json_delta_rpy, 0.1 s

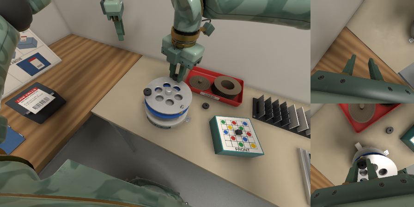R 517 43 130, 1 0 -100, -47 -88 -1, 23. L 661 317 167, 1 0 -100, -93 -36 0, 37. Base. Head 17 56. Camera 205 22 408, 54 17 -83, 30 -95 0

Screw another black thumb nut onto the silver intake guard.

{"right": {"rotation": {"roll": -0.1, "pitch": 0.1, "yaw": -12.8}, "grip": 0.08}}
